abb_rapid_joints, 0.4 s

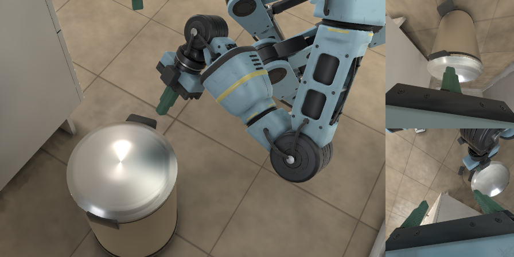R joints 134 2 -75 95 -91 105 -88, 496 61 656, 0 0 -100, 0 100 0, 110. L joints 65 39 -58 133 0 -107 81, 473 218 423, 52 27 -81, -39 92 6, 0. Torso joints 68. Camera 551 755 1263, -14 -49 -86, -97 22 3
T_ROB_R: MoveAbsJ [133.9,2.3,-74.7,95.1,-91.5,105.4,-87.8], vmax, fine, tool0;
T_ROB_R: g_MoveTo 110.0;
T_ROB_L: MoveAbsJ [65.1,38.6,-57.6,132.8,-0.1,-106.9,81.5], vmax, fine, tool0;
T_ROB_L: g_MoveTo 0.0;
Set_torso [67.8];

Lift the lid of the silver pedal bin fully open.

T_ROB_L: MoveAbsJ [60.1,23.9,-68.7,119.9,-27.6,-109.0,89.9], vmax, fine, tool0;
